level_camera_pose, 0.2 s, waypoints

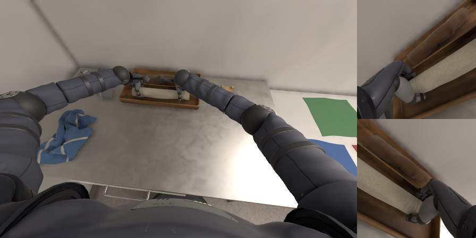R 12 575 542, 0 100 1, 9 -1 100, 36, tips 16 3 124, 23 55 127, 3 55 128, -13 58 122, -28 56 109. L -214 576 561, 0 100 0, -9 0 -100, 36, tips 15 -9 124, 18 -60 127, 2 -59 128, -13 -54 123, -27 -64 109. Base. Head 6 57. Camera 1466, 0 84 54, 100 0 0
R503644386500600501509499600036t500500500i500500500m500500500r500500500l500500500 L447644390500600500491500400036t500500500i500500500m500500500r500500500l500500500 B500500500 E500500

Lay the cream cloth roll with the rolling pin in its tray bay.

R503643385500600501509499600022t502543492i496476490m501485492r501494498l500499500 L447643390500600500491500400021t503459491i502525491m502514493r502505497
